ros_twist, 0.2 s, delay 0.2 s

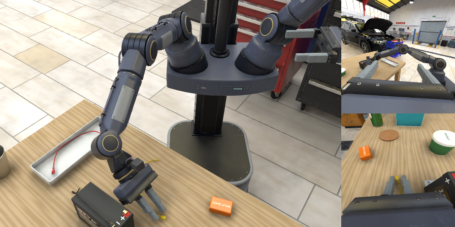R 757 -233 21, 46 61 -64, 82 -57 5, 21. L 453 122 353, -4 -100 -7, -100 4 0, 110. Camera 1191 -189 779, -74 -2 -68, -3 100 0

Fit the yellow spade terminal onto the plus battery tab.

right_twist: {linear: {x: 0.000, y: 0.000, z: 0.000}, angular: {x: 0.00, y: 0.00, z: 0.00}}
right_gripper: {position: 0.021}
left_twist: {linear: {x: 0.000, y: 0.000, z: 0.000}, angular: {x: 0.00, y: 0.00, z: 0.00}}
left_gripper: {position: 0.110}
